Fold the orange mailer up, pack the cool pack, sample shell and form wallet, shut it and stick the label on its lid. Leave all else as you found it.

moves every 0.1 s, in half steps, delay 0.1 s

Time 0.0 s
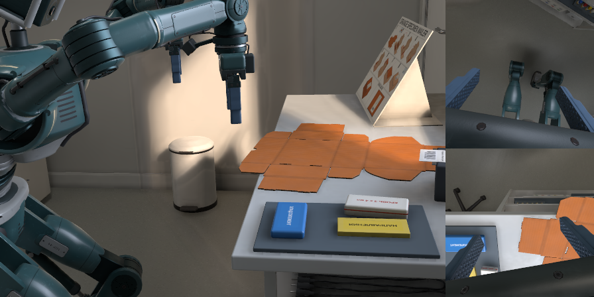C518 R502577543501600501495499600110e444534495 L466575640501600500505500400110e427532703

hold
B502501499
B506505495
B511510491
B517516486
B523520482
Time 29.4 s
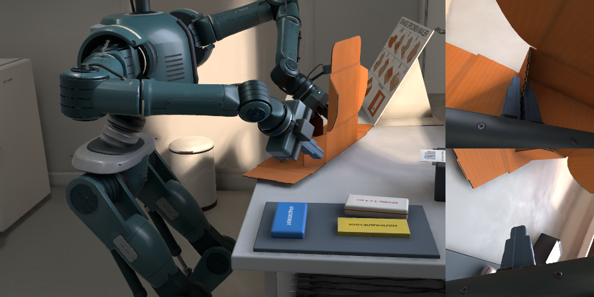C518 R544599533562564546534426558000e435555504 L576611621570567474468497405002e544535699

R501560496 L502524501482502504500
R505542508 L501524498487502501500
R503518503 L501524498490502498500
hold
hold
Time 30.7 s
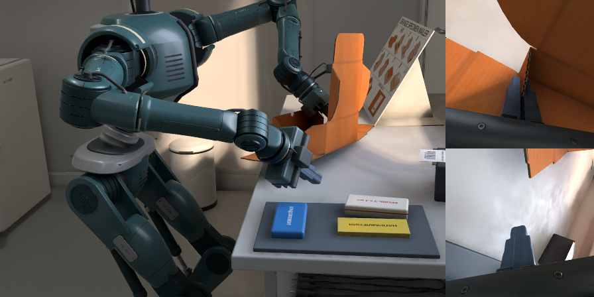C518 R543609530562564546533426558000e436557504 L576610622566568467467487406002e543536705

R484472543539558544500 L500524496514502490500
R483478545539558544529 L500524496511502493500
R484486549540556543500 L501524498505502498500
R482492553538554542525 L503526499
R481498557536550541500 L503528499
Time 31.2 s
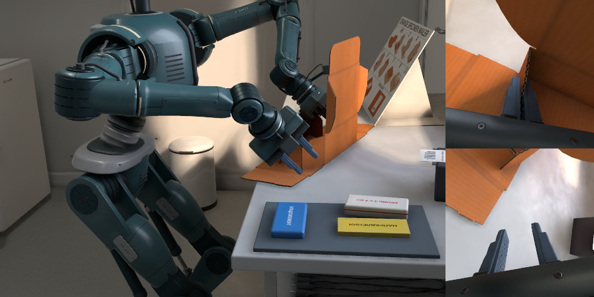C518 R539603541558571540575434508039e434554504 L575611621570567475467500406002e544534698

R484502560535548539522 L502530501
R482510564535550539500e521486501
R484514566535550539521e523488500
R485518569535550537500e529490502
R484524571533548536510 L503532499
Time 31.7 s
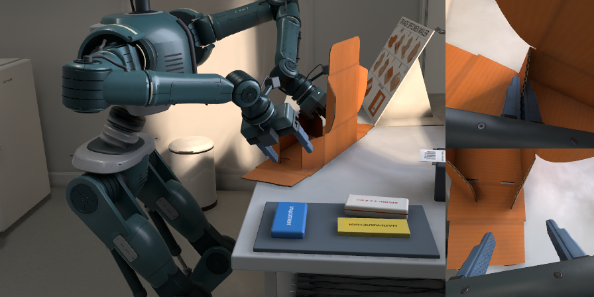C518 R533604557549577540584469455079e438551504 L575611621571566475467500406002e544534698

R489520553524536528500
R494514532515522516500
R500508513508510507500
R500504504
hold
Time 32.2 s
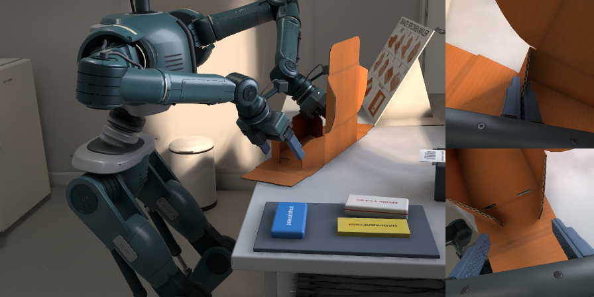C518 R530608569545579542572496430089e444550505 L575611621571566475467500406002e544535698

hold
hold
hold
R505504498
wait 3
R517502513499498502503
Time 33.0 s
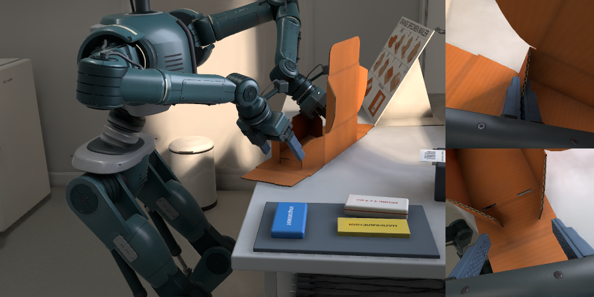C518 R530608569545579542572497430089e444550505 L575611621571566475467500406002e544535698

R529504526499498504494
R530504528496500505500
R521502523493502506477
R515500516493504506500
R512502513494502504483
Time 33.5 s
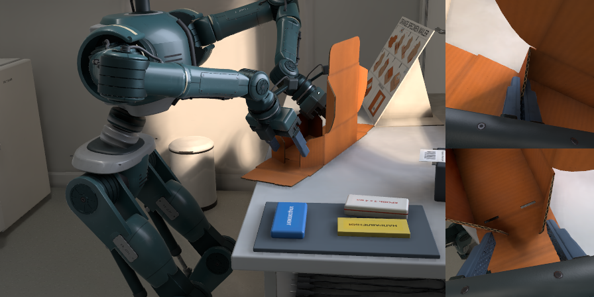C518 R535608575542582540572497431070e454548507 L575611621571566475467500406002e544535698

R510502512496500505500
R510502514495496507489
R511502515493490506500
R513502518493484506500
R513502516496484505500
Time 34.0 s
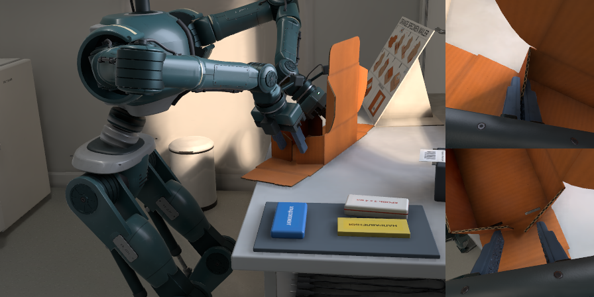C518 R537608579536586536575497434049e461546510 L575611621571566475467500406002e544535698

R513502516496486505500e527490512
R512502513496486505500e524488511
R511502511497488503500
R508502507497492501500
hold
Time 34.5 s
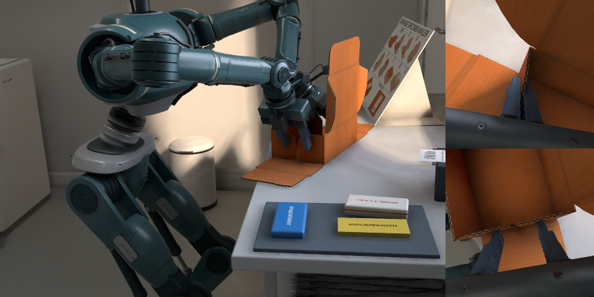C518 R539608582529588537582497444049e468544513 L575611621571566475467500406002e544535698

hold
hold
R515504518494500504510
R525504535488500508522
R523502534488500508500
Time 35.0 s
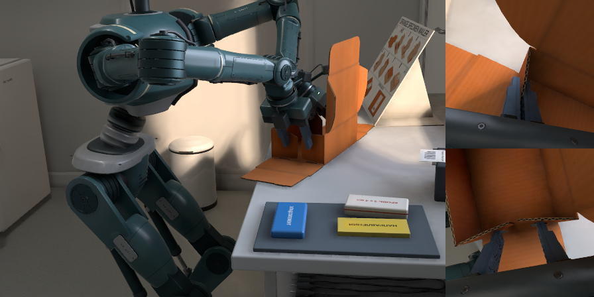C518 R540608585527590534583497444049e471543514 L575611621571566475467500406002e544535698

R516502521494500504534
R511502511497500501500
R510502508499500502537
R509502505499500502500
R507504505499500502531
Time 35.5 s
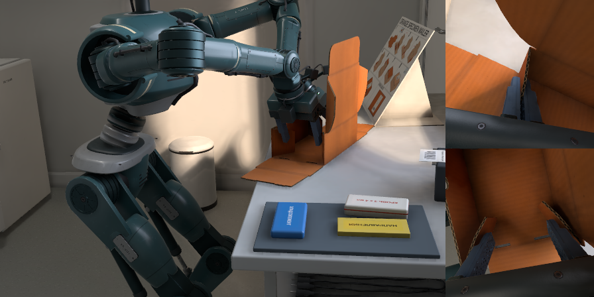C518 R543607590524592530583497444080e479540520 L575611621571566475467500406002e544535697

hold
hold
hold
hold
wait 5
R505502498500500500490
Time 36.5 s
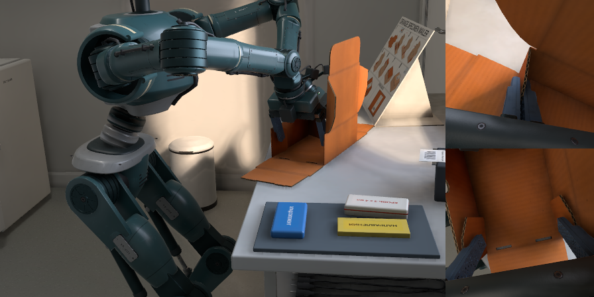C518 R543607591523593530583497444104e480540521 L575611621570567475466500406002e544535698

R501502492500500500490
R497500486503500499490
R489496477505500498490
R480490467508500496490 L503530499
R467482445508500495490 L503526499
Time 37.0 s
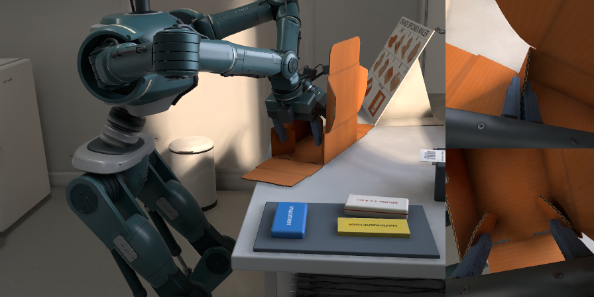C518 R541606587525592532583497444081e477541518 L575611621570567475466500406002e544535698

R458476429509498493468 L503524499
R460474430501490485500
R469474441490478475473e416502473
R480476450474460462500
R488480453460446453478
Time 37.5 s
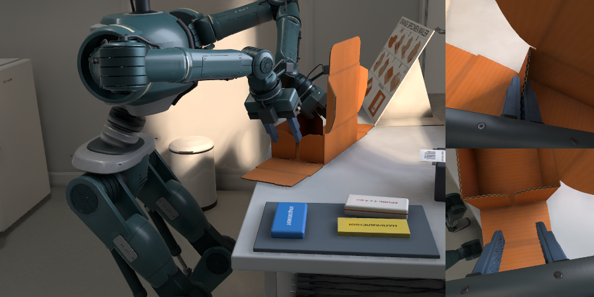C518 R532599571535587534587483454042e454544508 L575611621570567475466500406002e544534698

R490484452454442446500
R491488450456442447484
R489496445455440445500
R487504444455438443484
R483510442459444449500 L502524501497500503500
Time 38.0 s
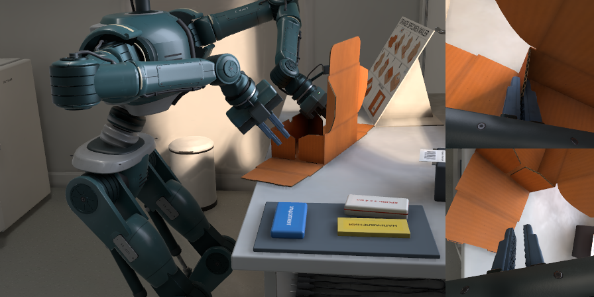C518 R528596557561575526573434518009e433549505 L575611621570567475466500406002e544534698

R479516441466456460500 L502522501494500504500
R475532441479474477500 L504522501486500508500
R473546447 L504522501483500511500
R485556473 L504522501481500512500
R498562495500498500500 L502522501483500511500
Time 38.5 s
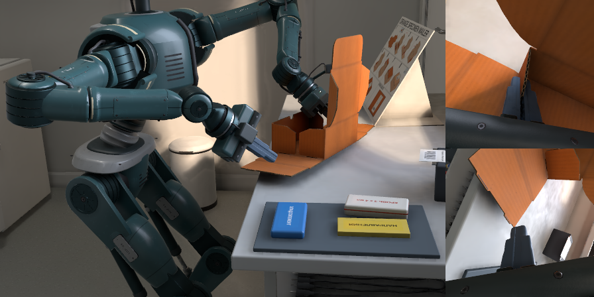C518 R521603543571564529546426548000e411557508 L576610621567568471467492406002e544535701

R506540507
R504518501 L501522498
hold
hold
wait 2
R502500501
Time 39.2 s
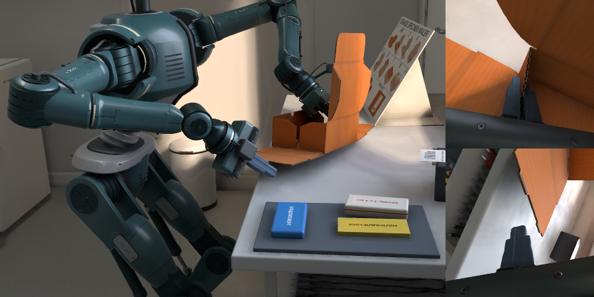C518 R521610543571563530546426549000e412557508 L576610622565569468467487406002e543536705

hold
hold
hold
R521508525 L501522498497502501500
R539506549 L499524497503502497500
R541480556 L498524495512502492500
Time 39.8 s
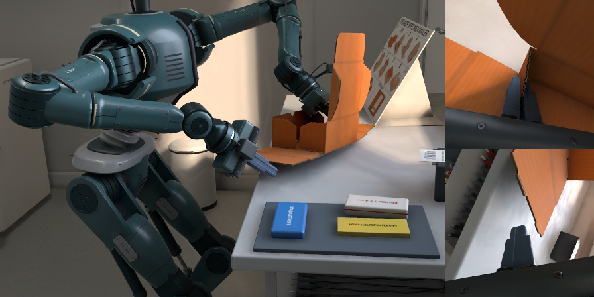C518 R523610545571563530546426549000e414557507 L576610622565569468467487406002e543536705

R535446549500502500500 L498524495519502488500e506500451
R536432552e550478493 L498524495512502492500
R538434553497500501500e562468495
R541442556485496505500
R543454557470492512510
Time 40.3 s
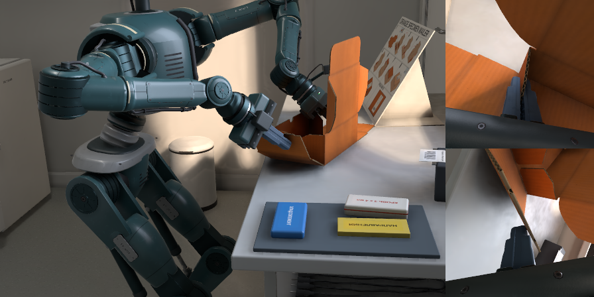C518 R532598559571564529546426549000e429552505 L576611621571567476467500406002e544534698

R540466558462488516500
R539478555460488517525
R532490546462490516500
R526498538468492516521
R518504526478496513500
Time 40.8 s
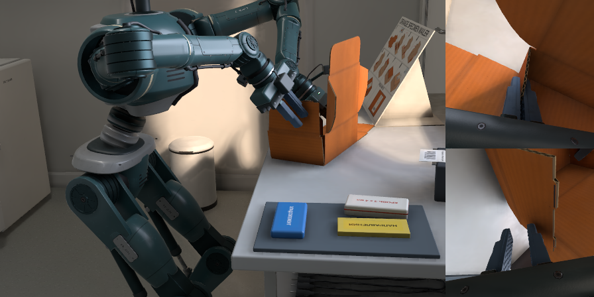C518 R541589573560579511549453573025e459537511 L576611621571567476467500406002e544534698

R515510518486498510519
R518522522492500505500e542490524
R522536527497500503508e544498525
R523550530e546510526
R519562524497500503487
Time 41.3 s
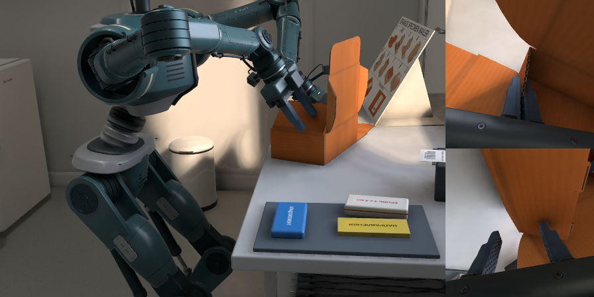C518 R545593580553585501551467579055e474532519 L576611621571567476467500406002e544534697

R510566512481498512500
R500566496466498523487
R491560484462500526500
R488558476466500523500
R492536482479500516500
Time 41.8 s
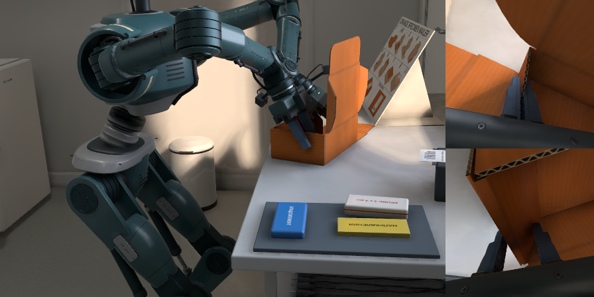C518 R547608582543589485554489584038e488534530 L576611621571567476467500406002e544534697

hold
hold
R495506492499502502484
R494504493497502503471
R495500492497502503500
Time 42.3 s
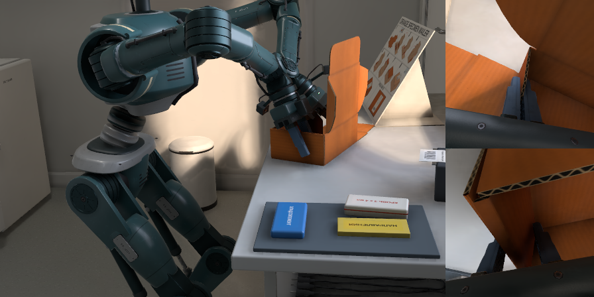C518 R546612581538590477554499584035e491534533 L575611621570567475466500406002e544534697

R496498488497502503482
R497498490
R501498496
R503496499
R503494499
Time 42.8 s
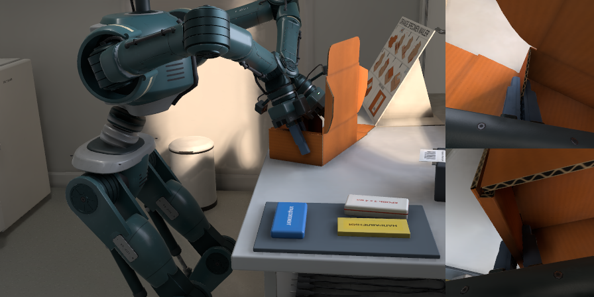C518 R545611580537590476555500584009e491534532 L575611620570567474466500406002e544534697

hold
hold
hold
R502524501
R502548501
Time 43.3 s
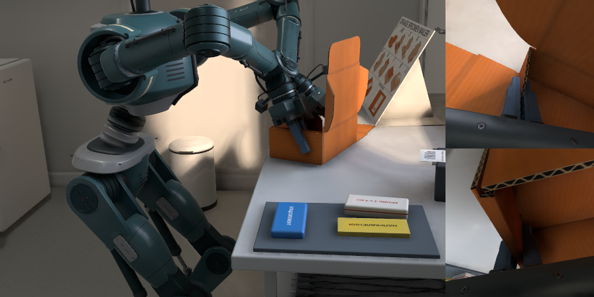C518 R545611580536590475555501584009e491533533 L575611620570567474466499406002e544534698

R500554500e511522504
R500552500
R500538500
hold
hold
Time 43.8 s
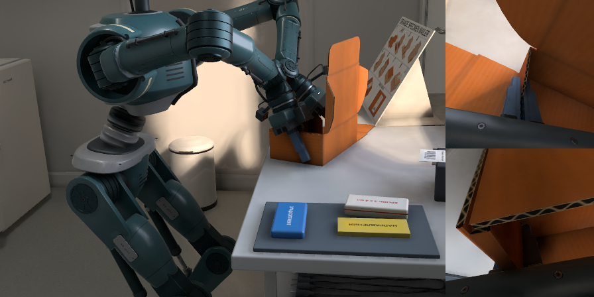C518 R545616580537590476555500583010e492536533 L575611620570567475466500406002e544534697

hold
R503532499
R503526499498498499495 L501518503500500500513
R503516499498498499495 L500508500
R502512501498500499495 L496492500500500500518
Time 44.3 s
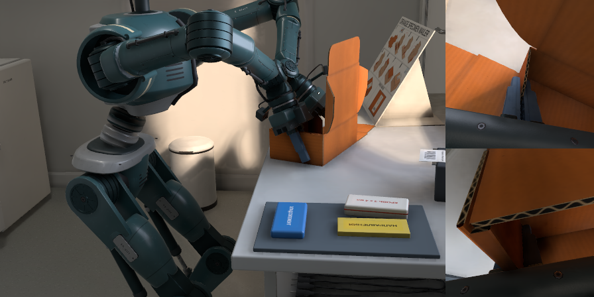C518 R545616580536590476555500583010e492536533 L575611620570567475466500406002e544534697

R502508501 L489468502
L478444507
R504508500 L467428513
R510508497498496499500 L473432520494502504495
R516508491498492499500 L494450532484504513500
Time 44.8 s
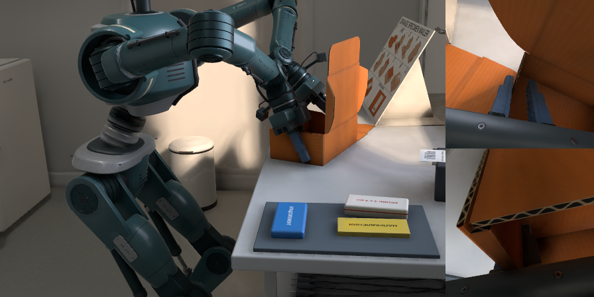C518 R545616580536590476555500584009e492536533 L571600622570567475466500406020e541527701

R522508487497488501500 L521472553473504526492e464494619
R527508485496484500500 L538486576461506541500e446516651
R526508482496484500500 L543492584452508548500e435548657
R526508482496484500500 L541498579450502548500e443582628
R525508479496484500500 L537506572453498546500e454594594
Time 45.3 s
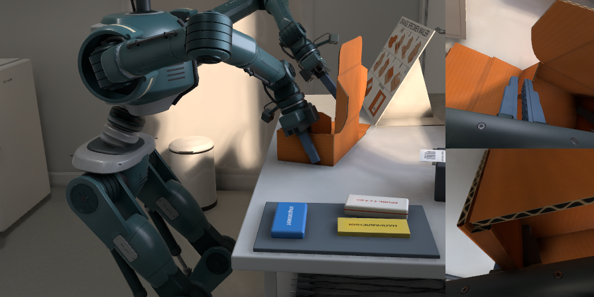C518 R551616578538590480545501589009e491536532 L575593638549574453466466412008e530529733

R525508479496484500500 L535514571458496544492e460586568
R523510479498484499500 L537524578461496541500
R520510480501486498500 L533532578468496533500
R513508483506490496500 L526542572480498518500
R505508487513496494500 L517552551
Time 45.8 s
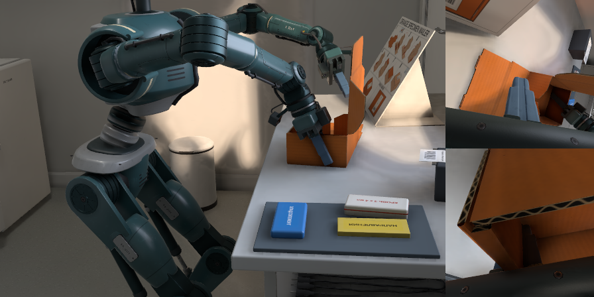C518 R557616573541590486532500595009e489537529 L585597658524565428490428432000e519550750

R502508490522498493500 L506558519500500500500
R500508494522500491500 L500550494
R499508497515500495500 L498530489
hold
hold
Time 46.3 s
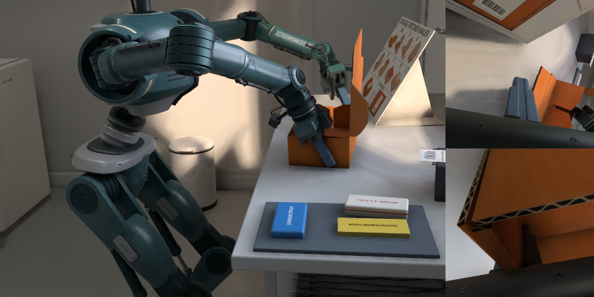C518 R558616572545589500530485594009e482540522 L587609664523563426492425434000e519555751

L500500500
R500508500498500499500 L497504490
R500508500496500500500 L489512462
R500508500490498503500 L482504440e524488477
R502508501479498505500 L480470439e520472480
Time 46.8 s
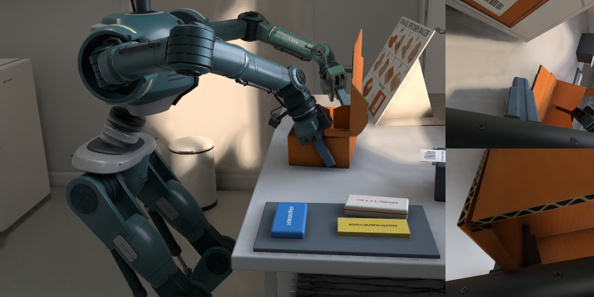C518 R558616572545589498530486594009e483540523 L586610660523563426492426434000e520555750

R501508503476500508500 L482438444
R500508504486500503500 L481432442
L480436439505502498500
L477446431518506492500
L477458430532510484510
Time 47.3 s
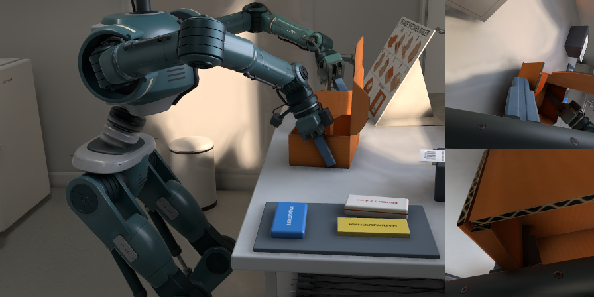C518 R558616572541590487531500595009e488538528 L581597645523564427491426433000e525546745

L480470433539512481500
L481484442539510481521e532422416
L486494452535508481500
L489500462528506487520
L493506474522504491500
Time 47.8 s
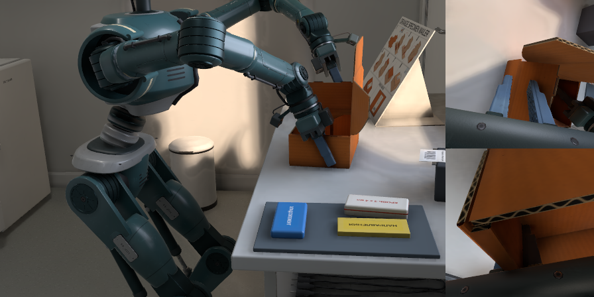C518 R558616572541590487530500595009e488538528 L576589629530580448474454415025e533527726

L493512478515502495519
L491524473507500498500
L489538466502500501509
L489552466502500501500
L491562473510500497487
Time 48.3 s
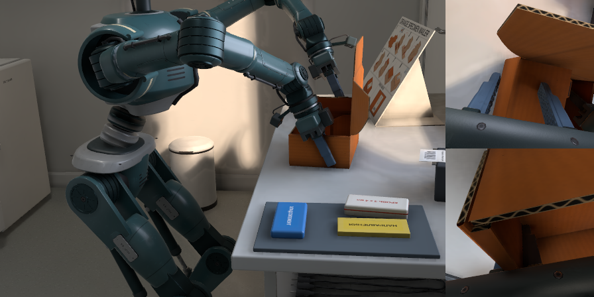C518 R558616572541590487531500595009e488538528 L573594622533584458472466410056e537523714

L495566490529500492500
L502564507543500488483e517510427
L507560522544500486500e515518437
R501508503 L508550524533500491500e512520457
L506530517518500496500e508516479
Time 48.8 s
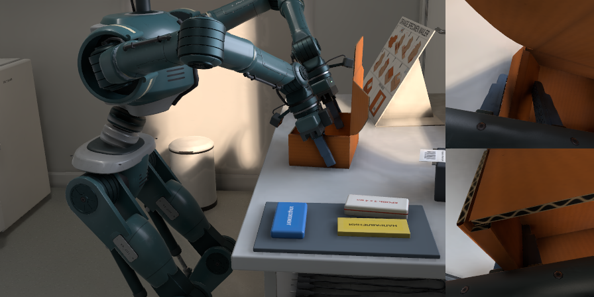C518 R558616572541590487531500595009e488538528 L573609620540589479470492405037e541526697

Le502506494
hold
hold
L504504508504500500485
L504500508504500500471
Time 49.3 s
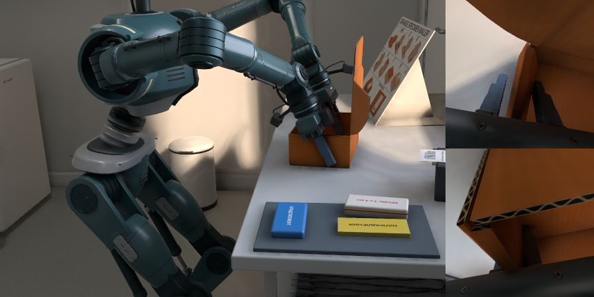C518 R558616572541590487530500595009e488538528 L573612621542590485469499405038e542527695

L504496508
L505492510502498501500
L505492510
L501494503
L502494501
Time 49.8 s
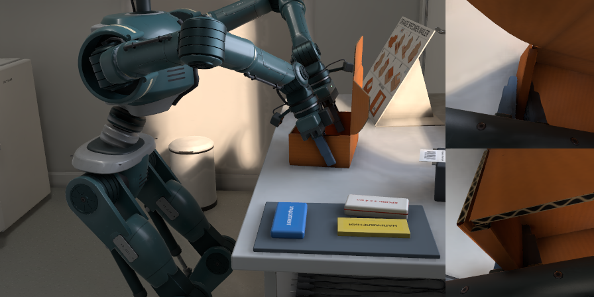C518 R558616573541590488530499595009e488538528 L573611622541590486469499405010e541527696

L502494501
L502494501500500500497
hold
hold
hold
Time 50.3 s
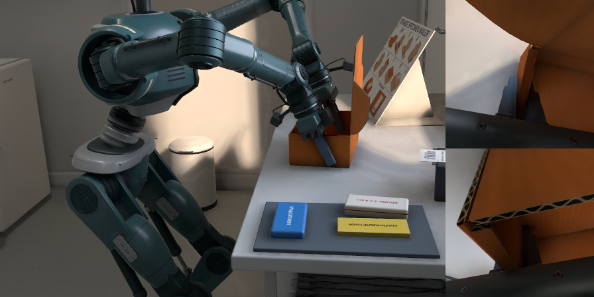C518 R558616573541590488530499595009e488538528 L573610622542590487469501405010e541526695

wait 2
R498512495 L502522501
R498516495 L502546501
R499520497 L499552502
R501524498 L499556504501498503506e513538499
L499546504e513540500
